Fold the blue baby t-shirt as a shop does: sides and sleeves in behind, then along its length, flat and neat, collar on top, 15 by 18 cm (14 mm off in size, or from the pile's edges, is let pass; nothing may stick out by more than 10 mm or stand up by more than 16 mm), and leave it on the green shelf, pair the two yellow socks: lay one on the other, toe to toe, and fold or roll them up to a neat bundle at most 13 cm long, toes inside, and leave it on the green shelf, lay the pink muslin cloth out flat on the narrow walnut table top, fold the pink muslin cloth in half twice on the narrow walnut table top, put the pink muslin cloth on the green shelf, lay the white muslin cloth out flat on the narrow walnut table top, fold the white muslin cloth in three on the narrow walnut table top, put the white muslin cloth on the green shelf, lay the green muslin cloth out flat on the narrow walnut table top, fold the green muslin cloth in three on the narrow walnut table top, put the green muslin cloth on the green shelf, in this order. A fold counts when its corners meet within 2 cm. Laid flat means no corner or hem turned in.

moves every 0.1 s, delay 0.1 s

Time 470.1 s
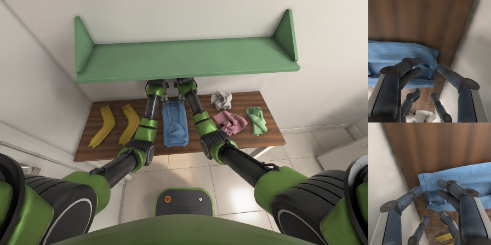C559 R497674402491600503504503400028t500477645i512522647m488522646e534633303 L472673400508600504489497599029t500524645i512478647m488478647e456641297

R499505506498500499500 L500505504498500501500
R499508507498500499500 L500508505497500501500
R499511506498500499500 L499510505497500501500
R500513505498500499500 L499513503
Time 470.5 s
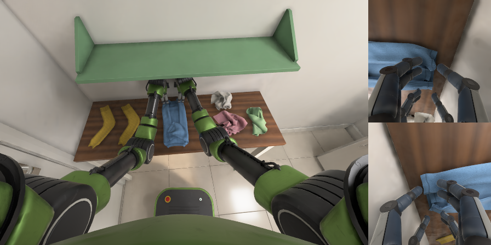C559 R497676404492600501504501400028t500477645i512522647m488522646e533630306 L472676401507600501489499599029t500524645i512478647m488478647e456639299

R500514502 L500514501
R500513500 L500514500
R500511500 L501512500
R500509500 L500510500
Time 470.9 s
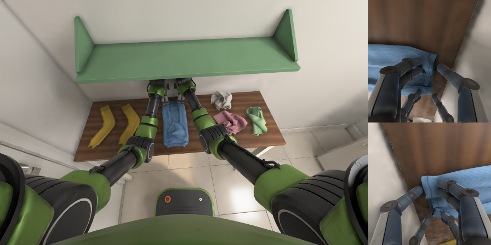C559 R497681405493600499504500400028t500477645i512522647m488522646e532629306 L472680402507600500489500599029t500524645i512478647m488478647e456639300

R500507500 L500507500
Rt500499500
L500502499
hold
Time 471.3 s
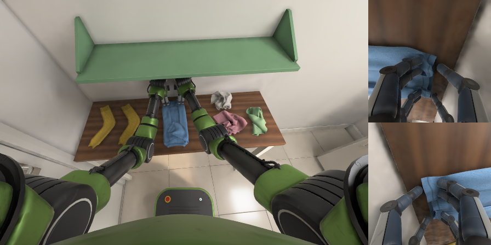C559 R496682405493600500504500400028t500477645i512522647m488522646e532629307 L472682402507600501489500599029t500524645i512478646m488478646e456639300

hold
R501501498t500505500i500495500m500496500 L500501498t500495500i500504500m500505500
R501501497 L501501496
R501501495t500505500i500495500m500496500 L501501495
R500501494t500505500i500495500m500496500 L501501494t500495500i500504500m500505500
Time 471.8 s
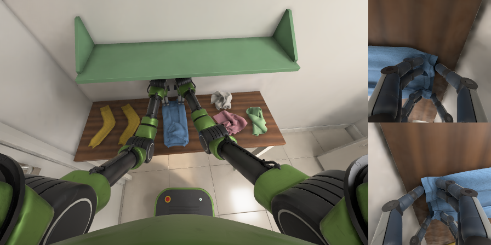C559 R497682405493600499504500400020t500481645i512518646m488519646e532629307 L472682402507600500489500599021t500519645i512481646m488482646e456639299

R500501494t500505500i500495500m500496500 L501501494t500495500i500504500m500504500
R500501494t500505500i500496500m500496500 L501501494m500504500
R501501494t500505500i500496500m500496500 L501501494t500495500i500503501m500504500
R501501494t500505500i500496500m500496500 L501501494t500495500i500503501m500504500
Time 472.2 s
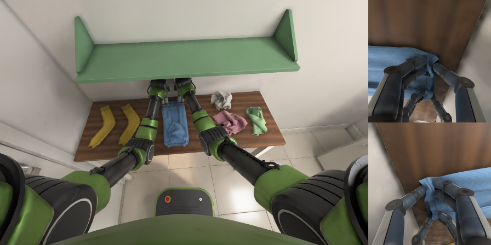C559 R497682403493600499504500400010t500487645i512513646m488514646e533630305 L472682400507600501489500599011t500514645i512486646m488487646e456640298

R501500493t500505500i500496501 L501501494t500495500i500503501m500504501
R501500493t500505500i500496501m500497501 L501501494t500495500i500503501m500503501
Rt500505500i500496501m500497501 Lt500495500i500503501m500504501
Rt500505500i500495500m500497501 Lt500495500i500503501m500504500
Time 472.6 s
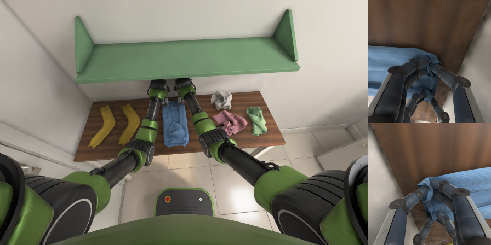C559 R497682402493600500504500400001t500491646i512509647m488510646e533632304 L472682399507600501489500599001t500509646i512491646m488492646e456641297

R500501498t500506500i500495500m500495500 L500501497t500494500i500504501m500505500
Rt500505499i500494500m500494500 Lt500494499i500505500m500505500
Rt500502498i500493499 Lt500498499i500505500m500506500
Rt500502498i500498499m500493499 Li500507499m500507499
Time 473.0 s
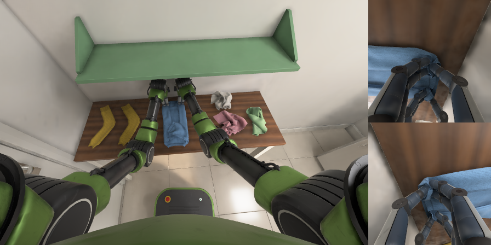C559 R497682402493600499504500400000t500491647i512506648m488507648e533632304 L472682399507600501489500599000t500509647i512493647m488494648e456641297

Rm500492499 Li500507499m500503499
Rt500514494i500491496m500492496 Lt500487495i500507497m500508496
Rt500522490i500484493m500487493 Lt500478489i500513493m500514492
Rt500528484i500479489m500482489 Lt500472484i500518489m500520489
Ri500480490 Li500518490
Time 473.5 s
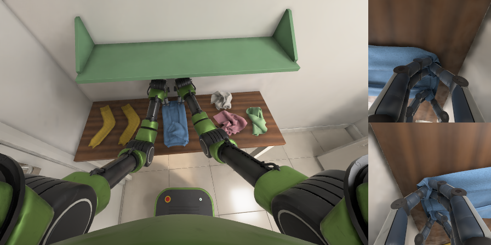C559 R496682402493600499504500400000t500493646i512505647m488505647e533632304 L472682399507600501489500599000t500507646i512496647m488495647e456641297

Rt500526485
R501500498501500500500 L500500498501500500500
R501498498502500500500 L500499498502500500500
R501495497504500500500 L500496497503500500500
R501492496505500501500 L501492496505500501500
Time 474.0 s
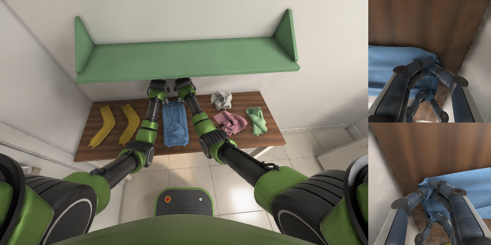C559 R497682401493600501504501400000t500493646i512505647m488505647e533633303 L472682398507600502489499599000t500507646i512496647m488496647e456642296

R501488495507500501500 L501488495507500501500
R501485495509500501500 L501485495509500501500
R501485494509500501500 L501484494509500501500
R501485495509500501500 L500485495509500501500
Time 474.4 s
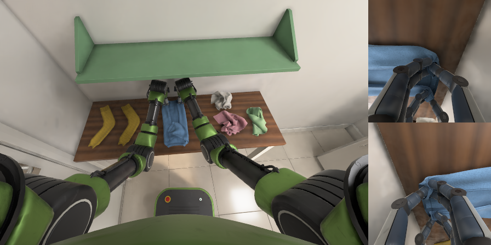C559 R497678400492599510504510401000t500493646i512505647m488505647e534637298 L472678397506599511489490599000t500507646i512496646m488496647e456645291

R501488495507500501500 L500488496507500500500
R501491497505500500500 L500491497506500500500
R500495498
hold
